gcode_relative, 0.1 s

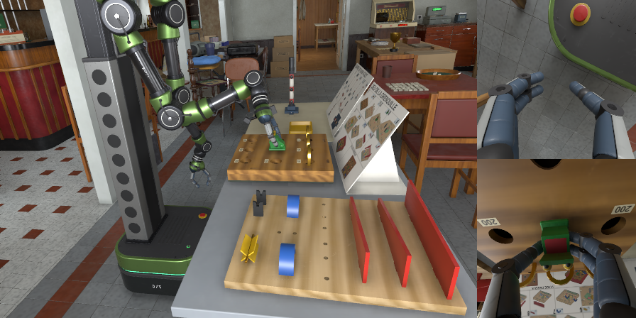R 593 -177 829, 35 1 -94, -1 100 1, 31, tips 0 -24 145, 12 24 146, -12 24 146. L 126 280 381, 22 -11 -97, -93 -34 -17, 40, tips 0 29 146, 12 -28 147, -12 -28 147. Base. Camera 676 -1359 1284, -18 90 -40, 98 16 -7

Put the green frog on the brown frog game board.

T1 G91 G1 X0.0 Y0.1 Z-2.3 A0.0 B0.0 C0.0 S15.8
T2 G91 G1 X0.0 Y0.0 Z0.0 A0.0 B0.0 C0.0 S40.1
